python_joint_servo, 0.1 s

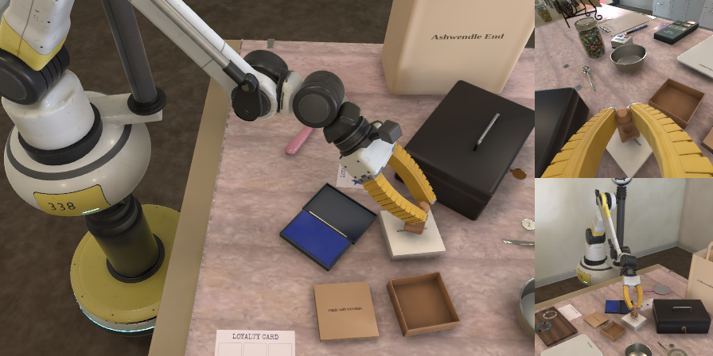R joints -64 37 134 -18 39 -158, 408 677 96, 51 62 -59, 78 -63 0, 20. Torso joints 115. Camera 789 372 739, -60 7 -79, 14 99 -2
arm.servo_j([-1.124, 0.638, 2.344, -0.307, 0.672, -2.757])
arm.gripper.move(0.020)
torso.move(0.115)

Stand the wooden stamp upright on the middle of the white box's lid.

arm.servo_j([-1.124, 0.658, 2.369, -0.307, 0.673, -2.757])
arm.gripper.move(0.017)
